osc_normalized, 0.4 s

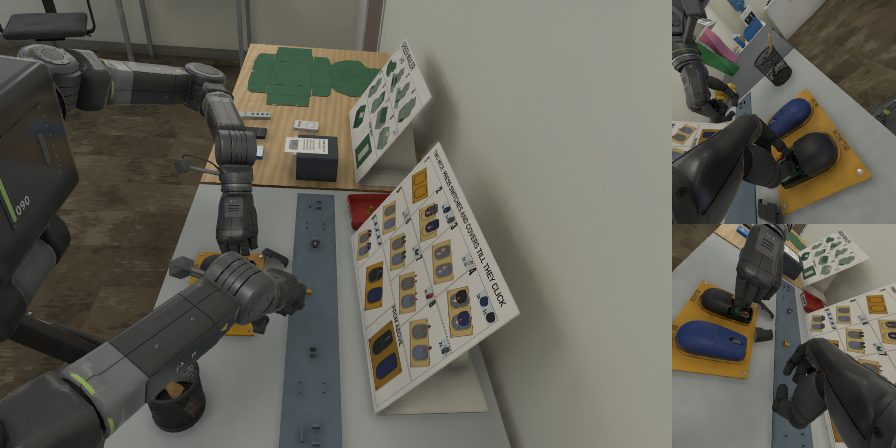R 467 -114 878, 0 0 -100, 37 93 0, 5, tips 17 32 106, 18 62 108, 6 43 74, -10 40 66, -22 39 59. L 377 54 845, 5 -4 -100, -5 100 -4, 1, tips 15 -35 124, 16 -58 126, 7 -45 63, -10 -43 56, -22 -42 51. Base. Camera 525 -576 1493, 6 76 -65, 100 -2 7

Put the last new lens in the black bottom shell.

[0.000, 0.000, 0.000, 0.000, 0.000, 0.000, 0.88, 0.000, 0.000, 0.000, 0.000, 0.000, 0.000, 0.000, 0.000, 0.000, 0.000, 0.000, 0.000, 0.000, 0.000, 0.000, -0.005, -0.001, -0.051, 0.019, 0.008, 0.000, 1.00, 0.000, 0.000, 0.000, 0.005, 0.007, -0.008, 0.000, 0.000, 0.000, 0.000, 0.000, 0.000, 0.000, 0.000, 0.000, 0.000, 0.000, 0.000]
